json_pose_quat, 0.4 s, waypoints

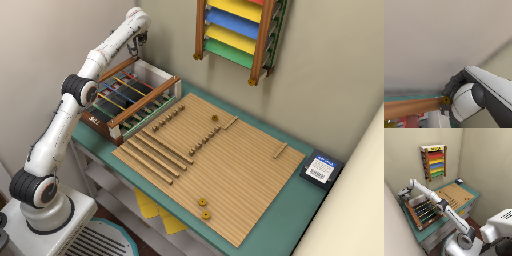R 869 121 150, 5 5 -100, 75 66 7, 22, tips 22 44 176, 34 88 178, 9 89 178, -14 57 94, -30 56 85. Base. Camera -261 -710 1034, 64 28 -72, 42 -91 2
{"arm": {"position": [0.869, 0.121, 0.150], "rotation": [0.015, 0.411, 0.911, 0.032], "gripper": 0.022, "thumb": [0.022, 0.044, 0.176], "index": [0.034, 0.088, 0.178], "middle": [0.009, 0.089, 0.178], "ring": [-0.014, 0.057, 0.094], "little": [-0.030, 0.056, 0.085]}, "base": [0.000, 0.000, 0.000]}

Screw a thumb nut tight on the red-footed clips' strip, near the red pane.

{"arm": {"position": [0.868, 0.121, 0.150], "rotation": [0.016, 0.472, 0.881, 0.030], "gripper": 0.004, "thumb": [0.024, 0.069, 0.167], "index": [0.032, 0.075, 0.173], "middle": [0.008, 0.073, 0.171], "ring": [-0.014, 0.057, 0.087], "little": [-0.029, 0.057, 0.078]}}
